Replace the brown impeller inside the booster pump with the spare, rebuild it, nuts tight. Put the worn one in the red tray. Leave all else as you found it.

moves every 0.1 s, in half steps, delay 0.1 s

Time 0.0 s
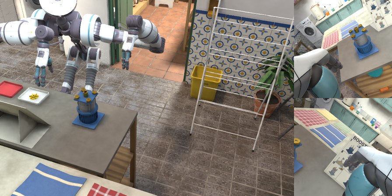C539 R359753601500600500482500402119t521486652i530630654m506630655e254715658 L477752651500600500517500598119t521514652i530370654m506370654e530773746

hold
E492499
E471495
E440490
E405484
E375479
E352475
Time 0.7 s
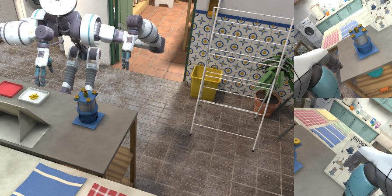C539 R359753601500600500482500402119t521486652i530630654m506630655e254715658 L477752651500600500517500598119t521514652i530370654m506370654e530773746

E339473
E338473
E348475
E369479
E399484
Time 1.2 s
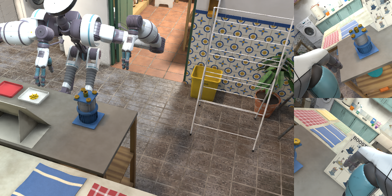C539 R359753601500600500482500402119t521486652i530630654m506630655e254715658 L477752651500600500517500598119t521514652i530370654m506370654e530773746

E435489
hold
hold
hold
hold
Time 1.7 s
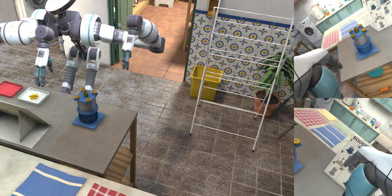C539 R359753601500600500482500402119t521486652i530630654m506630655e254715658 L477752651500600500517500598119t521514652i530370654m506370654e530773746

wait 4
B500502500
B500504500
B500507500
B500509500
B501511500
